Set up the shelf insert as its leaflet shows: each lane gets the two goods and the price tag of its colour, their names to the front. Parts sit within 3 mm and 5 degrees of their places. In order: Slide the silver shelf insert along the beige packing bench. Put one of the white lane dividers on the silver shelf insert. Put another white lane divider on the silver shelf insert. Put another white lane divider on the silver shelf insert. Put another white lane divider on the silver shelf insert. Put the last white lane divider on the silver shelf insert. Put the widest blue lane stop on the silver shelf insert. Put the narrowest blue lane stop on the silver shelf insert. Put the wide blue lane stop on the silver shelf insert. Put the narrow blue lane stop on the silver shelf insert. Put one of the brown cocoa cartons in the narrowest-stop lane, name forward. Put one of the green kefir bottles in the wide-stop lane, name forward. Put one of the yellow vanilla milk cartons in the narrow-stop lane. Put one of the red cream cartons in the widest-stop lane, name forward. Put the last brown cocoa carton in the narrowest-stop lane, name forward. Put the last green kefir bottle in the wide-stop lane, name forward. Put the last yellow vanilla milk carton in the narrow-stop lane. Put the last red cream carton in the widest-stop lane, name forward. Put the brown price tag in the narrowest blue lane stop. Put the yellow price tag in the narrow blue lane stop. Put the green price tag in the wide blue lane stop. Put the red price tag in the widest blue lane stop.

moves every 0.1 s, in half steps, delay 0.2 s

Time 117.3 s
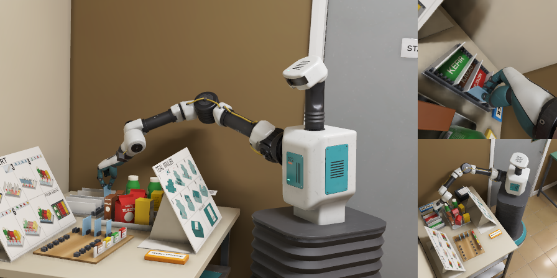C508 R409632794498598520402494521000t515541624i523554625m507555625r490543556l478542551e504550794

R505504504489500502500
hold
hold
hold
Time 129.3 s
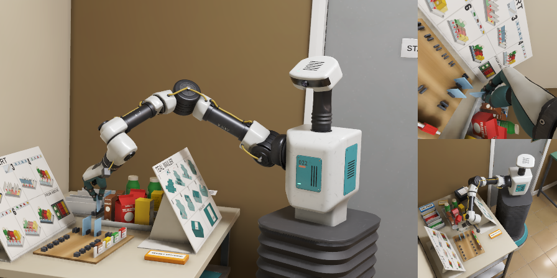C508 R412620712506591541402497520000t514539625i523551626m506554625r490543556l478542551e483537736

R438478570508486502500
R441476571510486501500
R446472572514486500500
R450472570517486501500
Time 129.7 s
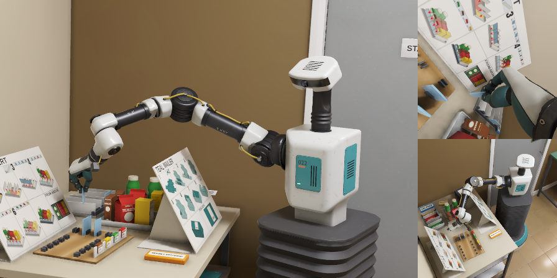C508 R396617728501589546400496509000t514539625i523551626m506554625r490543556l478542551e482545747

R457476563519488500500
R468480551519490500500
R484486531513494499500
hold
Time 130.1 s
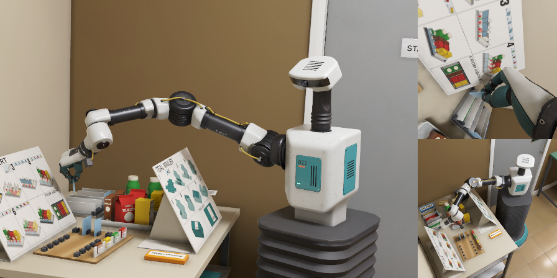C508 R386613741497583556400496501000t514539625i523551626m506554625r490543556l478542551e481547748

hold
hold
B498502495
B494506481
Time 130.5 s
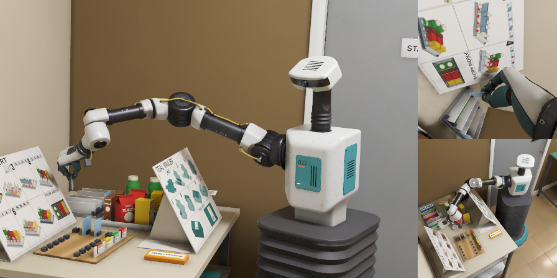C508 R385612744497580559400497499000t514539625i523551626m506554625r490543556l478542551e481548747

B489512463
R512492504499500503500 B486516452
Rt506525490i499492496 B486516451
B489513461
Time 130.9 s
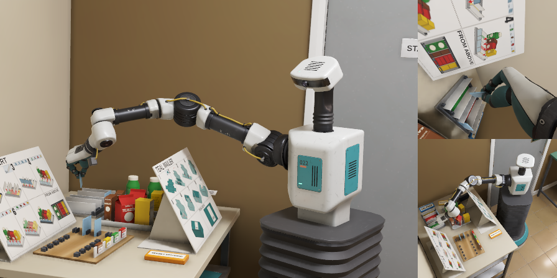C508 R395612764502580560400497508000t514539625i523551626m506554625r490543556l478542551e491548759

B494507480
R492502495
hold
hold
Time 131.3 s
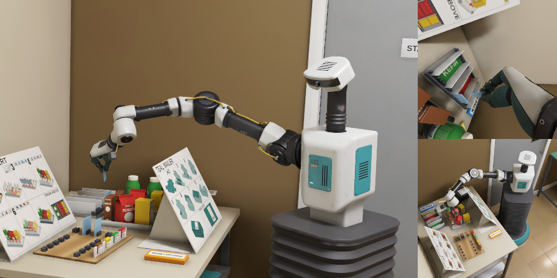C508 R407611780506581559401496515000t514539625i524550626m506554625r490543556l478542551e500548767

hold
hold
hold
hold
